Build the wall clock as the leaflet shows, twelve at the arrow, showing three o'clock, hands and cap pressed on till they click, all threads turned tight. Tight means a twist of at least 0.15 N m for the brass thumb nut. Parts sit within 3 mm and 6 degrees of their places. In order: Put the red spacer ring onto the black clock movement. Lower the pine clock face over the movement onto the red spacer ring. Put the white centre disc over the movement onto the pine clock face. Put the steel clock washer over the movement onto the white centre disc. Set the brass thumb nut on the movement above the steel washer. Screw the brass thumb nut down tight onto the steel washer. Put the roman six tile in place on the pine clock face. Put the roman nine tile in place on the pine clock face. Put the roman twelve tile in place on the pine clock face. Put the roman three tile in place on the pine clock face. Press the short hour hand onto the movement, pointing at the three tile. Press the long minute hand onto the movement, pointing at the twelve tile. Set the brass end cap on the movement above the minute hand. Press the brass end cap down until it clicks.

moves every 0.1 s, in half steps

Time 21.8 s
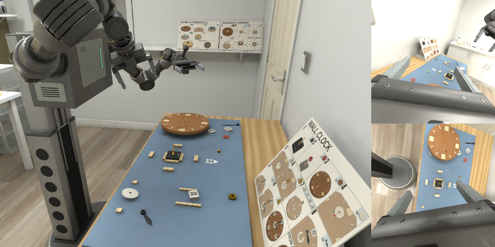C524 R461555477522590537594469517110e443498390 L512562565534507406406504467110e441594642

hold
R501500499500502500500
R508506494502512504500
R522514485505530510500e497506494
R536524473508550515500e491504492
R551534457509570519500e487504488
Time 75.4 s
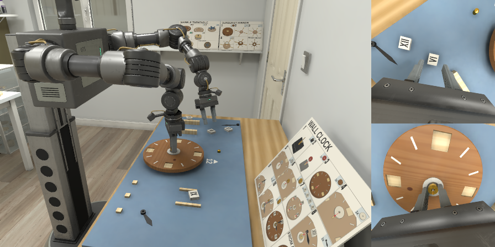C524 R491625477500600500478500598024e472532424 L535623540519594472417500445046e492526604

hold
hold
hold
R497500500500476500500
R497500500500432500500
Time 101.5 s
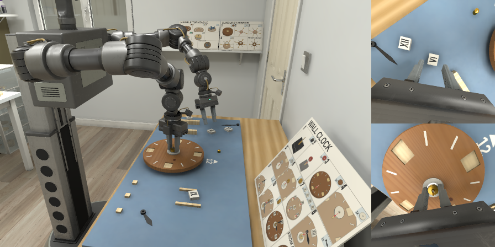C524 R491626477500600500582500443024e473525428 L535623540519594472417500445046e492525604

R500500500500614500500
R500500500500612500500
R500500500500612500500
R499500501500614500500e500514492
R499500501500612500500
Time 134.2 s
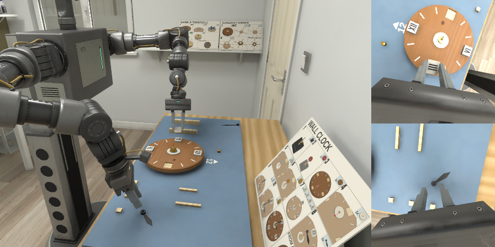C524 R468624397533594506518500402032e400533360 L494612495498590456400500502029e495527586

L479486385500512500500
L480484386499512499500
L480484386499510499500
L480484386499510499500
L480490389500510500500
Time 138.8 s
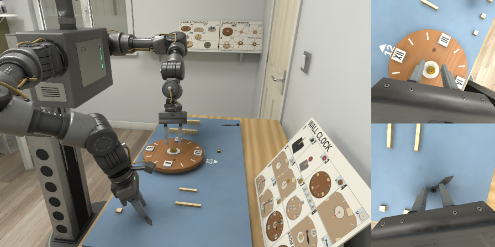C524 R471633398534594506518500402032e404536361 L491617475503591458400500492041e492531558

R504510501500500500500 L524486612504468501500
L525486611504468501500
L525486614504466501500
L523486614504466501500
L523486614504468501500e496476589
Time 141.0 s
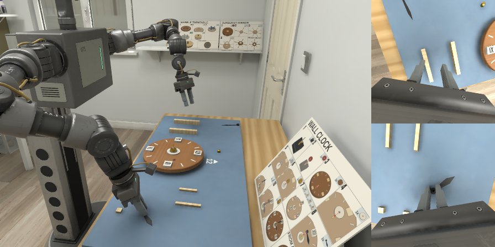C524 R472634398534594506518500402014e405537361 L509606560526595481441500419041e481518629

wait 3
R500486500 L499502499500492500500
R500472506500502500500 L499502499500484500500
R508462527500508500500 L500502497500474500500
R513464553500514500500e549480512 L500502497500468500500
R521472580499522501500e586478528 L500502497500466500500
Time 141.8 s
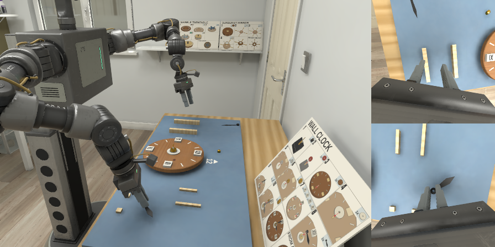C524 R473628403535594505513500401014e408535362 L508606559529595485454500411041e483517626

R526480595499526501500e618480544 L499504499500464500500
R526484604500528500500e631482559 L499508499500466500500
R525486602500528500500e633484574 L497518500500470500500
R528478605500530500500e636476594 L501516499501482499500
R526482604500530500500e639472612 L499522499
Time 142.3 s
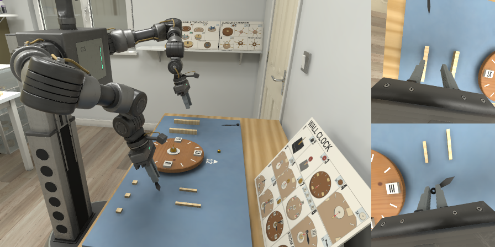C524 R479623427535594496490500400014e439530377 L508609559532595493478500402041e487517619

R526484604500530500500 L499516501
R525484602500530500500
R525480605500530500500
R524482604500530500500e583462648
R524484604500530500500e568454650 L499500499
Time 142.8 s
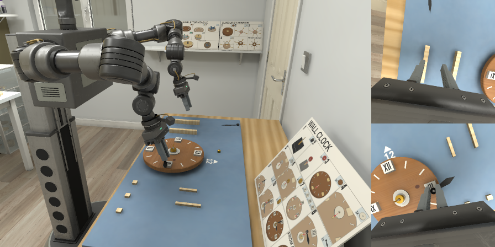C524 R486619453533594488466500406014e466523410 L508611559532595493479500402041e487519618

R525484600500528500500e549458641
R523484593500526500500e533464626
R518486580500522500500e519466608
R512490558501516499500e510476577
R507494537501510499500e504490545
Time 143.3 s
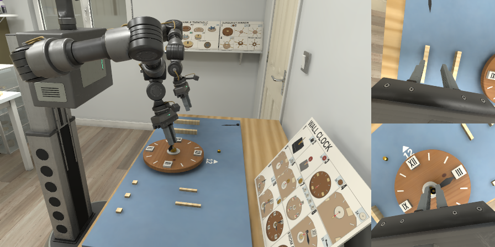C524 R491616474530594481448499415014e474514439 L508611559532595493479500402041e487519618

R503496517e502498518
Re502504504
hold
R501500499
hold
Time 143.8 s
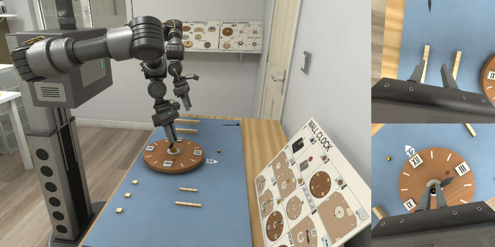C524 R492616476530594481446500416014e474514441 L508611559532595493479500402041e487519618

R500504500
R501512499
R501520499500500503500
R501526499
R499526499
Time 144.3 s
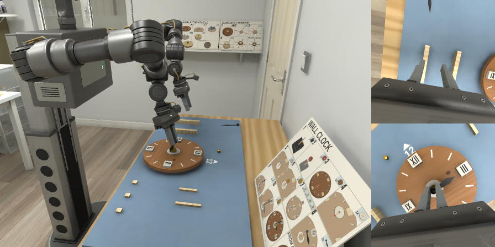C524 R492619476529594481446499416014e475517441 L508611559532595493479500402041e487519618

R500522500
R500512500
hold
hold
hold
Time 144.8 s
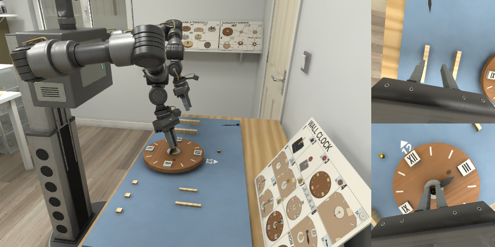C524 R492622476529594481446500416014e475519442 L508611559532595493479500402041e487519618

hold
R500504500
R500510500
R500516500
R500518500500500500500
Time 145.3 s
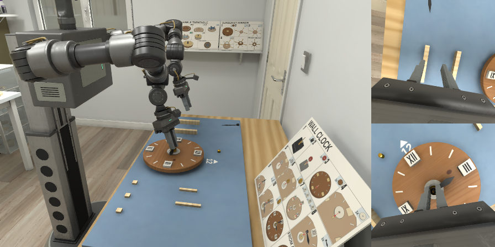C524 R492623476529594481446500416014e475520442 L508611559532595493479500402041e487519618

R500524500
R500528500
hold
hold
R501518499
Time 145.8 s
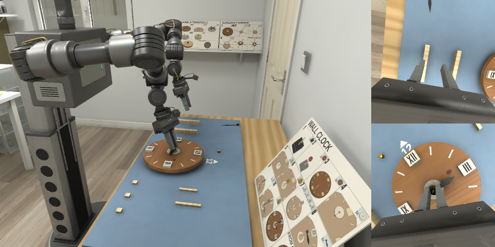C524 R492623476530593480446500416014e476521442 L508611559532594493479500402041e487519618

R501510499
R501502499
R501494499
hold
R500494500
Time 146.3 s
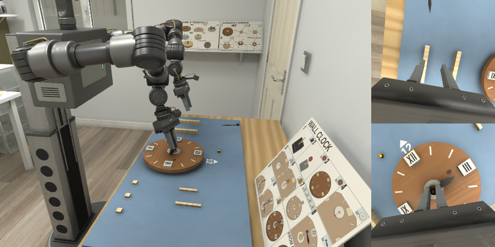C524 R492623476529594481446499416014e475520441 L508611559532595493479500402041e487519618

hold
hold
hold
R500498500
R500500500499500499513
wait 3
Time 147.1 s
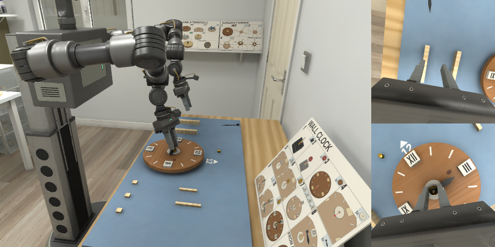C524 R492623476529594481446499416022e475520442 L508611559532595493479500402041e487519618

hold
hold
R499490501
R499478501
R500462500
R500456500e491456495
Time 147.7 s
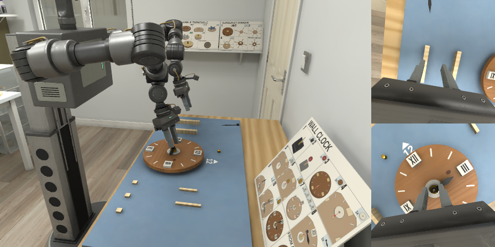C524 R492619476529594481446499416027e475517442 L508611559532595493479500402041e487519618

R500460500
R500472500
R499486499
R500494500
hold
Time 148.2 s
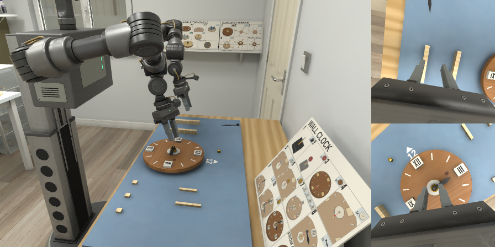C524 R492613476529594481446499416027e474511441 L508611559532595493479500402041e487519618

hold
R500500500 B500500496
B500500485
B500500468
R498500496 L500500494 B500500452
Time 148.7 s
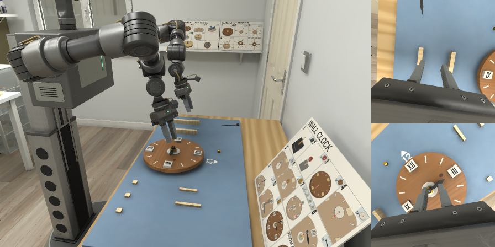C524 R489612469528594479441499419027e470511437 L510611551531595491473500404041e491519613

R498500493 B500500439
B500500432
L500498497 B500500427
B500500429
R499500501 B500500434
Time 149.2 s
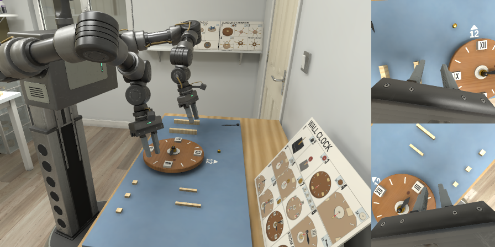C524 R474612444522594473424499434027e447511416 L514611519528595485452500412041e510519582

B500500444
B500500457
L500500503 B500500473
R502498504 L500500506 B500500489
R503498506500500500500 L502500507
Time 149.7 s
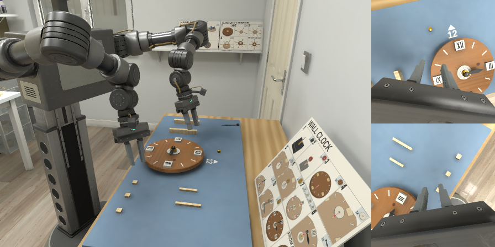C524 R463613431519594471416500445027e432511407 L512611500526595481441500420041e517519563

hold
hold
hold
R498500496500498500540 L500500500500498500484
R494500486500494500540 L510502510500490500500
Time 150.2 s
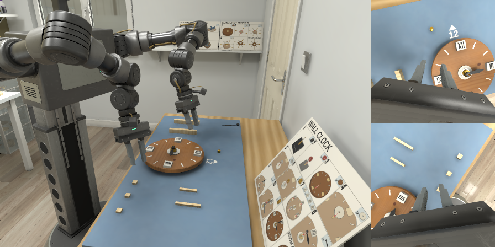C524 R463612431519594471417499445036e433511407 L513611501526595481441500419030e517519563

R488498472500486500540 L523504522500482500500
R478496453501476501540 L537506534500472500500
R472496436501468501540 L544508541500464500500
R468498423503462500538 L547510544501458499500
R466498422503460500500 L548510542501458499500
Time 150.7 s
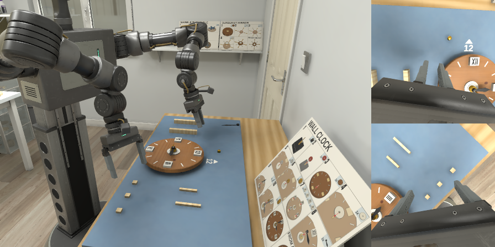C524 R458612418525594477433500426108e421511392 L522613510531595489466500406025e517520568

R468496423501462501500 L550510543501458499500
R469496430501464501500e404502427 L550508546499458499500
R475496447500472500500 L548510548499460499500
R482498464500480500500 L550510549500460500500e499504518
R492498482 L548510548500460500500e499500513
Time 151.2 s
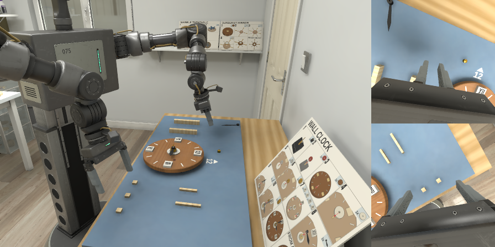C524 R451611404529594484452500412110e400512375 L534615521533595500500500400025e517522574

L548510545500458500500
L547510546501458499500
L546510545501460499500
L546510545501460499500
L546510545500460500500
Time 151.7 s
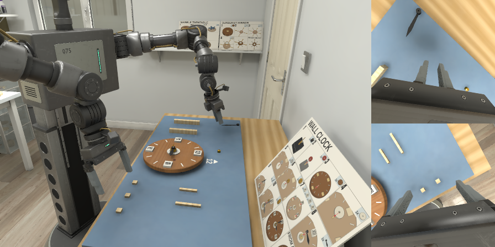C524 R451611404529594484453500412110e399512375 L545618531531594511532500405025e517524576

L548508545500460500500
L547510544499458499500
L546510545500458497500
L546510545501460499500
L546508545501460499500
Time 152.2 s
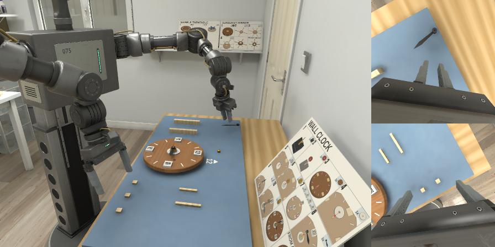C524 R451611404529594484452500412110e399512375 L558621543525594522565500424025e518527576

L544508544501460499500
L544510544501458499500
L544510544500460500500
L544510544500460500500
L543508542501462499500
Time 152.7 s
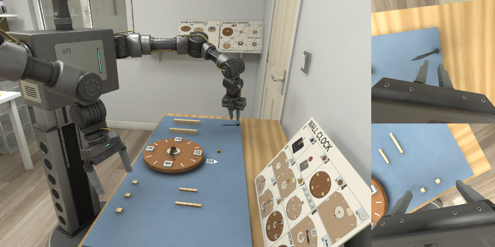C524 R451611404529594484452500412110e399512375 L569623554516594530587500451025e518532572

L535506536501468499500
L526504525501476499500
L513502512
L504502504500496500500
hold
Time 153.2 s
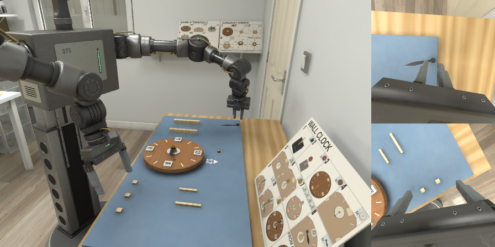C524 R451611404529594484452500412110e399512375 L573624558512594532593500464025e518536566

hold
L503508503
L503520506
L505530510
L503532511
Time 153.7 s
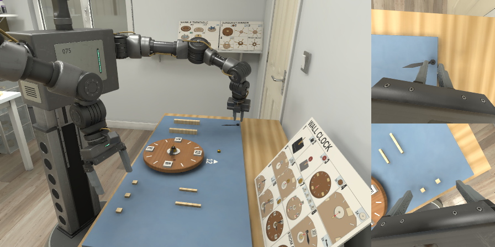C524 R451611404529594484452500412110e399512375 L574628560512594532593500464025e518538565

L503528511
L503524508
L502520507
L502516504
hold
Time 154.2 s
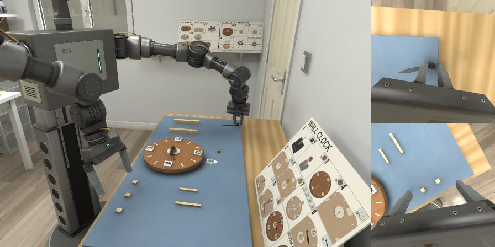C524 R451611404529594484452500412110e399512375 L575634561512594532593500464025e518542564

L500504503
hold
L499500501500498500475
L500498500
hold
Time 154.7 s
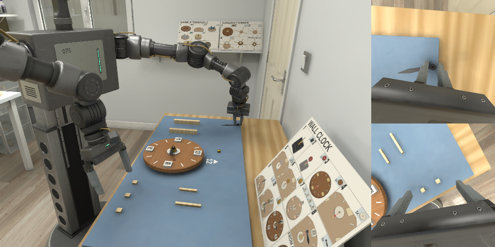C524 R451611404529594484452500412110e399512375 L575634562512594532594500465015e518543564

hold
hold
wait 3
L499484499500502500500
L496470496500506500500e501466517
L487464485499518499500
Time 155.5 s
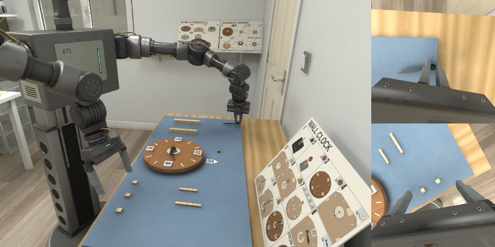C524 R452611404529595484452500412110e399512375 L574630561513594532593500462014e518540566

L475472474500530500500
L469480466500538500500
L467490462500540500500
L467494462500542500500
L467494462500542500500
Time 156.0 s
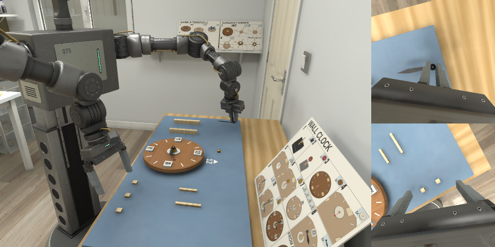C524 R451611404529594484452500412110e399512375 L568627553522594527578500437014e518532575

L466494463499542501500
L466494463499540501500
L467496462499540501500
L467496462500540500500
L467494462500542500500
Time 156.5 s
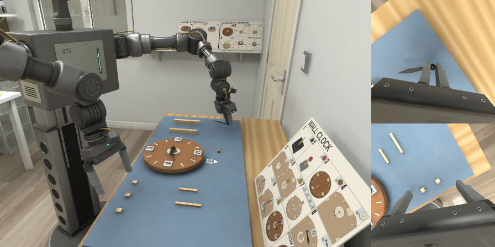C524 R451611404529594484452500412110e399512375 L559625543530594516548500412014e517529579

L466494460500542500500
L466494460500540500500e497484506
L465496462500540500500
L465494462500542500500
L465494462499542501500
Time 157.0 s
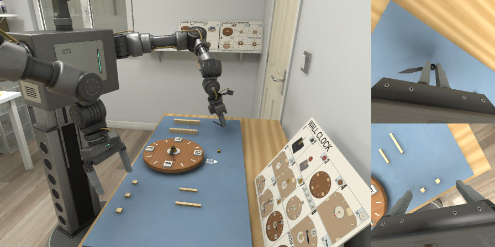C524 R451611404529594484452500412110e399512375 L551624534534594506518500402014e517527581

L465494462499540501500
L465496462500540500500
L465494462500542500500
L465494462500542500500
L465494462499542501500
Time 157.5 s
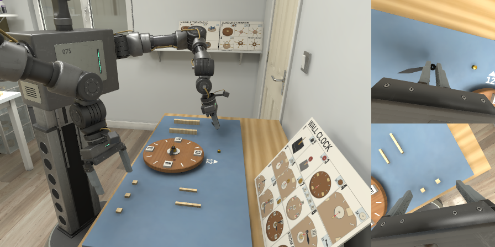C524 R451611404529594484452500412110e399512375 L541622524534594493479500402014e517526582

L465496462500540500500e500492497
L463494460500540500500e501492490
L462494462500542500500e501492490
L462494462500542500500
L463494463499540501500
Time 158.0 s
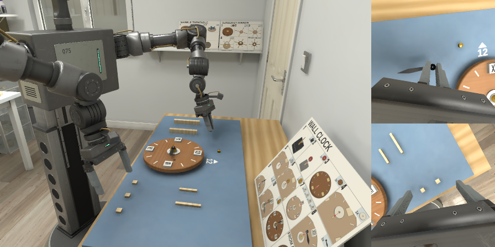C524 R451611404529594484452500412110e399512375 L532621514529594482446500416014e517524580

L462494462499540501500
L462496462500542500500
L462496462500542500500
L462494462500542500500
L462494462500540500500
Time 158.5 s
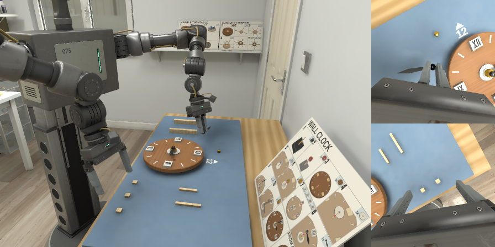C524 R451611404529594484452500412110e399512375 L524620506522594473422500437014e517524578

L462494465500540500500
L462494465499540501500
L460494463499542501500e501490479
L460494463500542500500e502494474
L460494463500542500500e502494474
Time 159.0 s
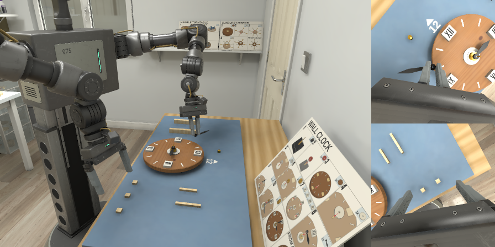C524 R451611404529594484452500412110e399512375 L513618496510594467404500471014e518523572

L460494463500540500500
L462496465500542500500
L462494465500542500500
L462494465499542501500
L461494466499540501500
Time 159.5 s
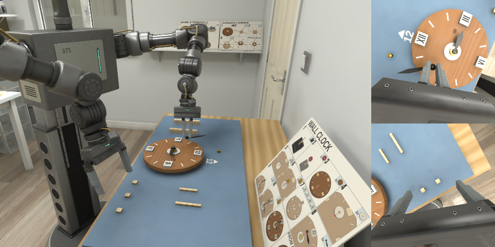C524 R451611404529594484452500412110e399512375 L504617487497594466400500507014e518523565

L461494466500540500500
L461494466500540500500
L462494465500540500500
L461494466500540500500e494488454
L462494467500540500500
